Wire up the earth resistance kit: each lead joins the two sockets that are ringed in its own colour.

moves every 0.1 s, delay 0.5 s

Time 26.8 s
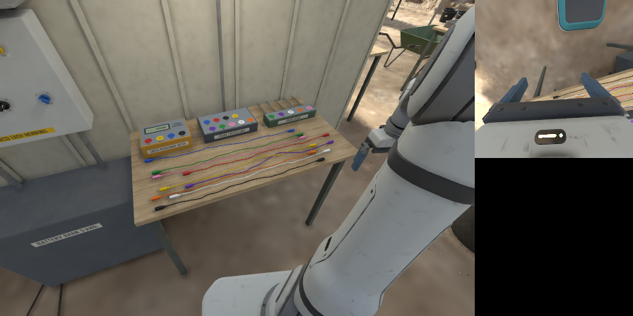C546 R600620352500600499400500491110e550520287

hold
B500500496
B500500486
B500500471
R501500499 B500500453
B500500436
R501500499 B500499420
B500499408
B500499398
R501500499 B501498392
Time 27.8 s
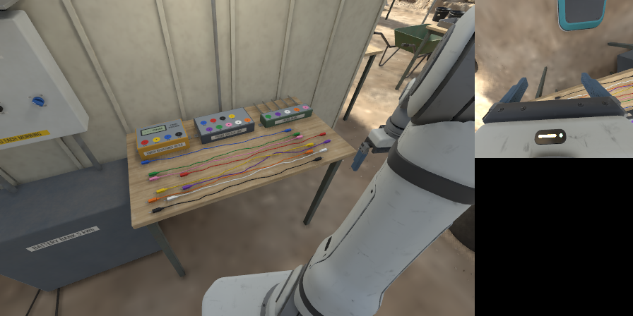C546 R600620352500600499400500491110e550520287

B501498391
R500500500500501500500 B500498392
B501496399
B501495408
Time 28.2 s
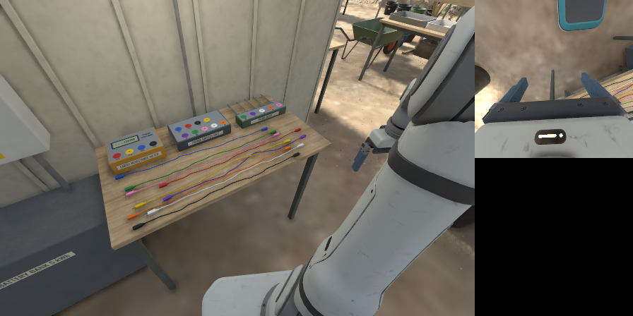C546 R601620352500600499400500491110e550519288

B500497423
R497498498 B499495438
B500494457
R500501502500499500500
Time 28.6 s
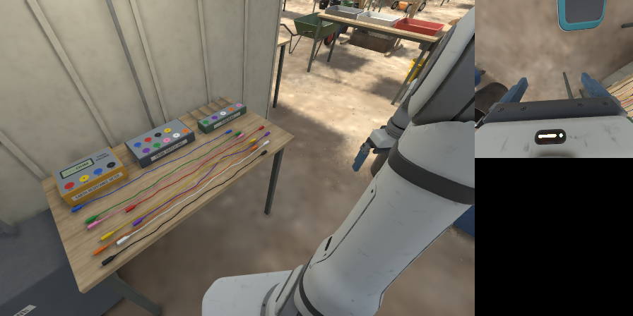C546 R601620352500600499400500491110e551520288

B505493483
R499500501 B513493490
B523494499
R499501502 B531495509
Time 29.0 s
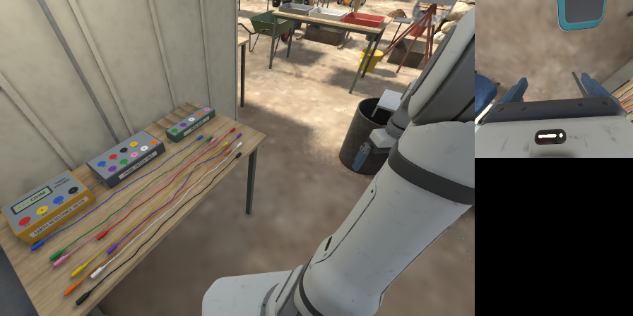C546 R601620352500600499400500491110e550520287

B538496514
B543497516
B548498517
B551499517
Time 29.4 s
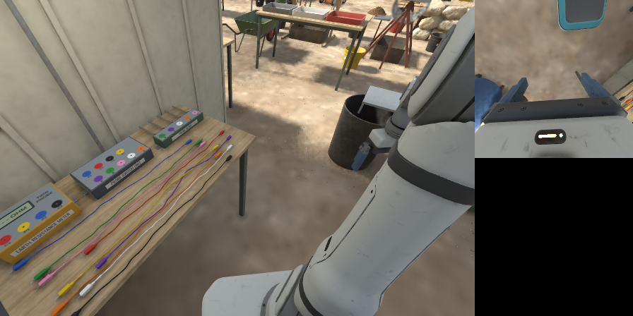C546 R600621352500600500400500491110e550520287

B552499517
B552500517
B550500517
B546501517
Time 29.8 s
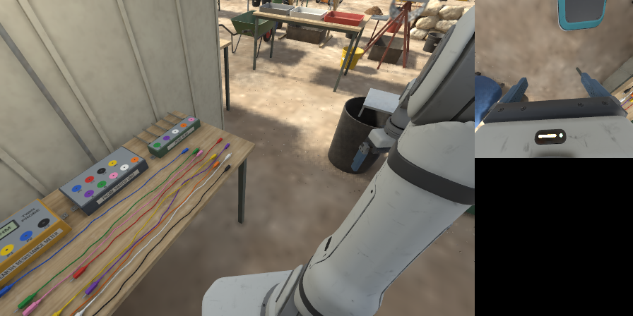C546 R600620352500600500400500491110e550519287

B540501517
B534502517
B526502517
B516502516
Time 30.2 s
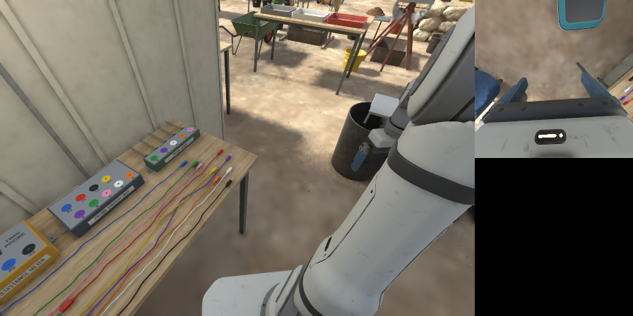C547 R600620352500600499400500491110e550519287

B507503514
B502503517
B500504527
R499500501 B499504541
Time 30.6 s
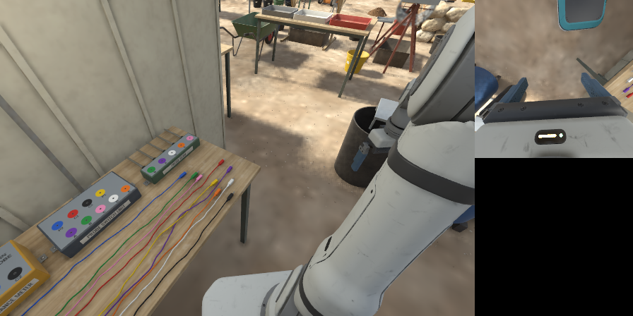C547 R600621352500600499400500491110e550519286

B499504557
R499500500 B500504573
B500504587
R499500501 B500504597
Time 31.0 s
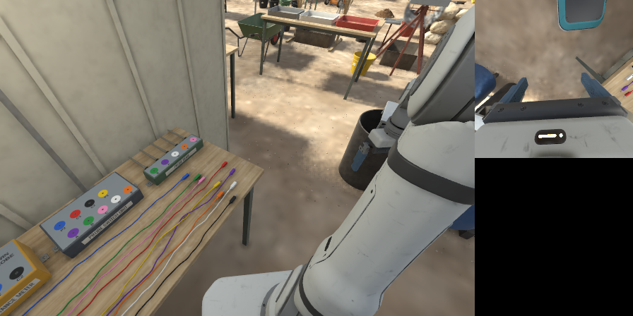C546 R600620352500600499400500491110e550520287

B500505604
B502506607
R497500502 B501505605
B498504601
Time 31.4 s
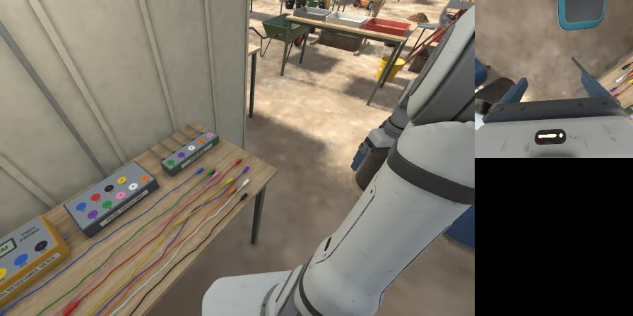C547 R600620353500600499400500491110e550519287

B500508585
B499509571
R501501500 B498507557
R504500497 B498509539
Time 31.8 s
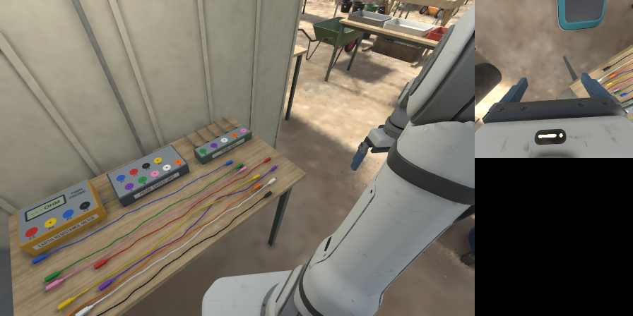C547 R600620352500600499400500491110e551519286

hold
R500500500
R503500498
hold
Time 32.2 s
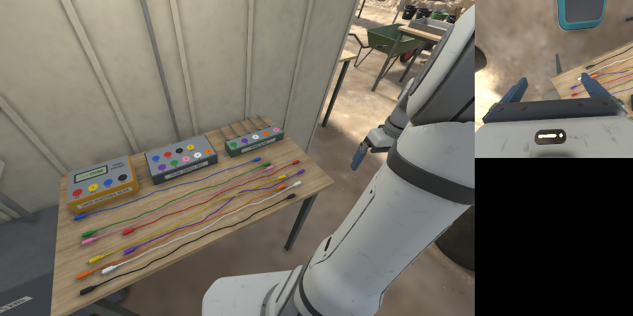C546 R600620353500600499400500491110e549520288

hold
R496501502500500500496 B500500500
R490502505500499499481
R478505512498495497500
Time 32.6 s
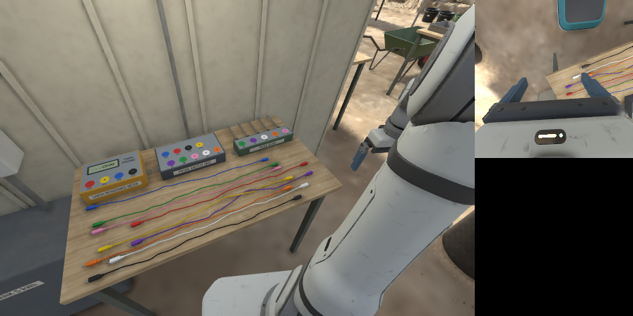C546 R600620352500600499400500491110e550519287

R468506514496490494472
R461507517495485491500
R457509521493481489473
R456510522492479488500
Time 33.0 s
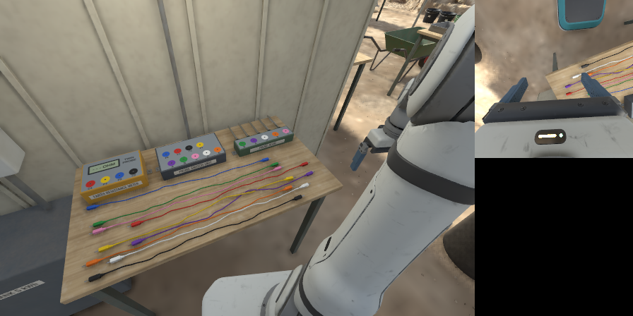C547 R598621353500600499400500490101e549519287

R456510521493479487473
R456509521493479487500
R455509521493479488476
R455509522492479488500
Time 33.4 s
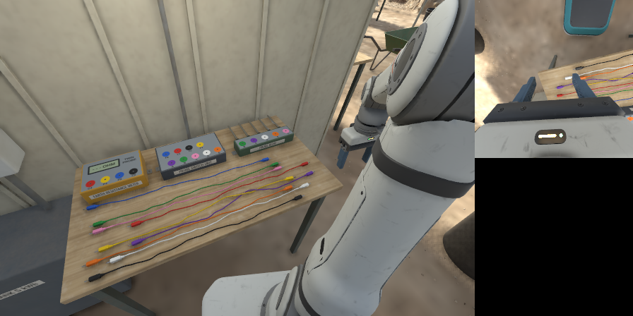C546 R584624360513599493405511470065e544519290

R456509522492480488500
R456509522493480488500
R456509522493479488500
R455509522493479487500
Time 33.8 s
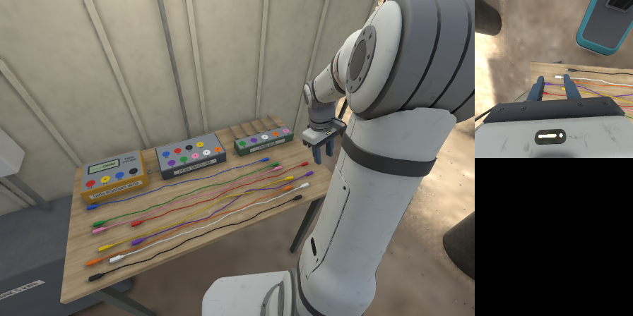C546 R565628369534593490422522442030e537521299

R455509523492479487500
R454509523492479488500
R455509522492479488500
R455510522493478487500
